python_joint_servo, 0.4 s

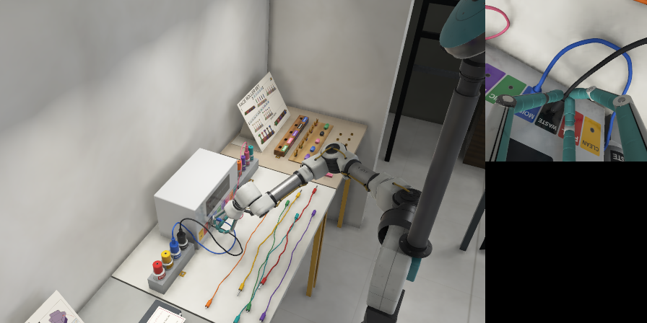R joints 82 39 -105 97 51 -59 -19, 724 -166 920, 49 0 -87, -3 100 -1, 6, tips 0 -10 201, 11 5 201, 1 5 197. Torso joints 430. Base. Camera -10 978 2341, 37 -69 -62, -88 -47 0
arm.servo_j([1.434, 0.675, -1.834, 1.688, 0.895, -1.033, -0.329])
arm.gripper.move(0.006)
arm.move_thumb(0.000, -0.010, 0.201)
arm.move_index(0.011, 0.005, 0.201)
arm.move_middle(0.001, 0.005, 0.197)
torso.move(0.430)
base.move(0.000, 0.000, 0.000)

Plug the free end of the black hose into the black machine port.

arm.servo_j([1.428, 0.626, -1.827, 1.590, 0.914, -0.997, -0.372])
arm.gripper.move(0.020)
arm.move_thumb(0.000, 0.011, 0.194)
arm.move_index(0.006, 0.003, 0.199)
arm.move_middle(-0.034, 0.002, 0.204)
